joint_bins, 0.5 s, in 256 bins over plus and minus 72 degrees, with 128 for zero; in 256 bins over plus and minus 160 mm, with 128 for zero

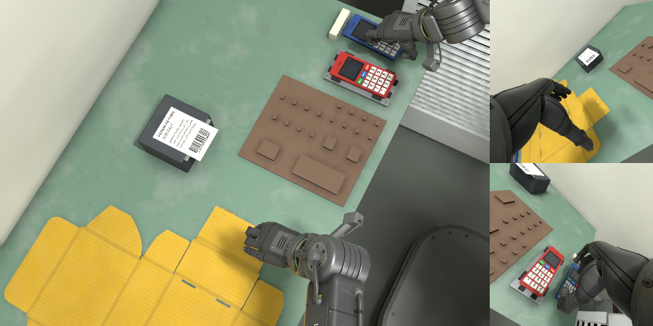R joints 104 73 -117 124 52 -56 65, 485 -284 915, -1 0 -100, 100 0 -1, 33, tips 13 8 92, 13 71 93, 5 36 62, -8 34 55, -17 33 50. L joints 119 55 -115 127 66 -69 78, 484 176 1011, 0 0 -100, -100 0 0, 81, tips 13 10 103, 18 -89 104, 3 -90 105, -11 -90 102, -24 -88 86. Torso joints 688. Camera 378 309 2010, 22 -22 -95, -88 -47 -9

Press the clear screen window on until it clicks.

done
